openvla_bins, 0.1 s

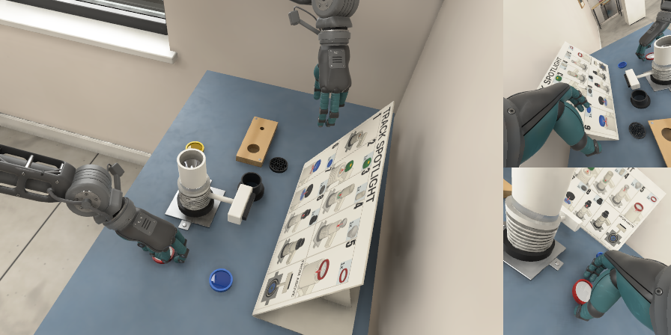R -190 177 856, -4 65 76, 97 21 -13, 58, tips 15 10 124, 24 83 125, 6 83 125, -10 40 66. L 154 -134 893, -5 62 78, -9 -78 62, 71, tips 15 -4 125, 23 -90 126, 6 -90 126, -10 -40 66. Base. Camera 788, 4 -65 -76

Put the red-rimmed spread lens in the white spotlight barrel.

128 128 128 128 128 128 154 128 128 128 128 128 128 128 128 128 128 128 128 128 128 128 128 128 128 188 128 128 128 128 128 128 128 128 128 128 128 128 128 128 128
